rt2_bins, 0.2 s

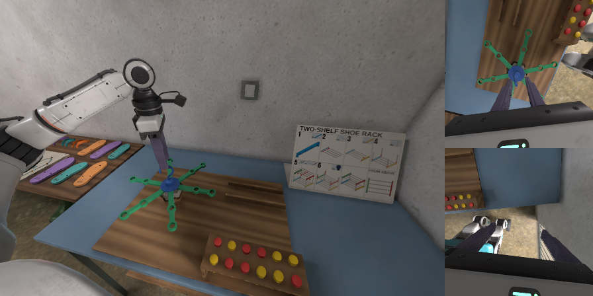R 310 -320 320, 0 0 -100, 0 -100 0, 128. L 408 380 249, 1 0 -100, -77 -63 0, 36. Base. Camera 150 39 551, 75 37 -55, 44 -90 0

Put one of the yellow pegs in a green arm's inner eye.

0 128 128 128 128 128 128 0 112 95 129 129 130 140 183 128 128 128
